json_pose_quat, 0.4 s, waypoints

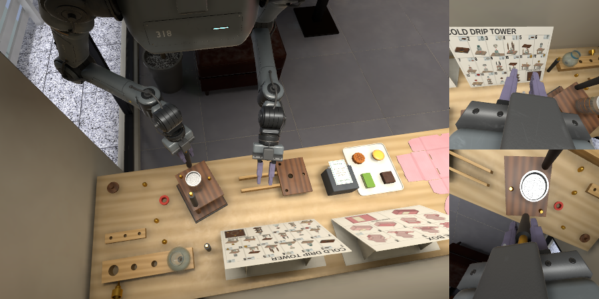R 211 -87 312, 18 13 -97, 56 -83 0, 25. L 359 166 357, 79 -18 -59, -26 -96 -5, 26. Base. Camera 604 -8 1164, -42 7 -90, 15 99 0
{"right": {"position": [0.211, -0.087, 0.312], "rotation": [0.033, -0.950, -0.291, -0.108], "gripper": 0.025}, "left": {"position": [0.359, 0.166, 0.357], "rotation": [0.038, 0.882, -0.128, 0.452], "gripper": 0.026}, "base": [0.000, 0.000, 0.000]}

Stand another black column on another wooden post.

{"right": {"position": [0.256, -0.023, 0.310], "rotation": [0.049, -0.916, -0.380, -0.121], "gripper": 0.010}, "left": {"position": [0.358, 0.167, 0.356], "rotation": [0.039, 0.882, -0.128, 0.451]}, "base": [0.000, 0.001, 0.000]}
